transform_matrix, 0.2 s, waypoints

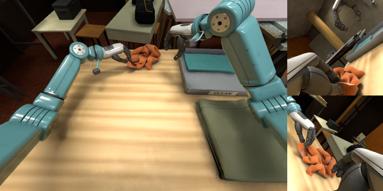R 642 -116 878, 16 8 -98, 87 46 18, 44, tips 15 17 124, 21 77 125, 4 77 125. L 715 78 782, 29 -50 -82, -42 70 -58, 0, tips 15 -39 126, 21 -53 126, 5 -50 127. Base. Head 0 55. Camera 231 0 1156, 57 0 -82, 0 -100 0
right matrix: -0.464 0.872 0.158 0.642 0.886 0.457 0.083 -0.116 0.000 0.179 -0.984 0.878; gripper: 0.044; thumb: 0.015 0.017 0.124; index: 0.021 0.077 0.125; middle: 0.004 0.077 0.125
left matrix: -0.861 -0.418 0.290 0.715 -0.509 0.702 -0.498 0.078 0.004 -0.576 -0.817 0.782; gripper: 0.000; thumb: 0.015 -0.039 0.126; index: 0.021 -0.053 0.126; middle: 0.005 -0.050 0.127
base: 0.000 0.000 0.000
head: 0.000 0.961

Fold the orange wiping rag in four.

right matrix: -0.464 0.872 0.159 0.642 0.886 0.457 0.082 -0.116 -0.001 0.178 -0.984 0.878; gripper: 0.045
left matrix: -0.852 -0.435 0.291 0.712 -0.523 0.702 -0.483 0.094 0.005 -0.564 -0.826 0.785; thumb: 0.019 -0.077 0.106; index: 0.019 -0.029 0.114; middle: 0.005 -0.035 0.119
head: -0.002 0.960
